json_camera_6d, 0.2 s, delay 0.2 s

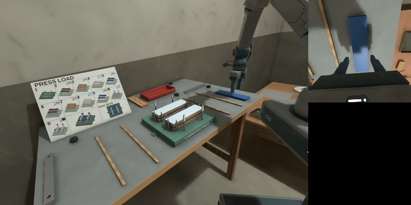R 516 -86 894, 10 91 41, 80 -32 50, 66. Base. Camera 404, -10 -90 -42
{"arm": {"position": [0.516, -0.086, 0.894], "rotation": [-0.586, -0.282, 0.760, 0.805, -0.315, 0.503], "gripper": 0.066}, "base": [0.000, 0.000, 0.000]}

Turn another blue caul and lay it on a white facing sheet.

{"arm": {"position": [0.519, -0.063, 0.909], "rotation": [-0.585, -0.282, 0.760, 0.805, -0.315, 0.503], "gripper": 0.066}, "base": [0.000, 0.000, 0.000]}
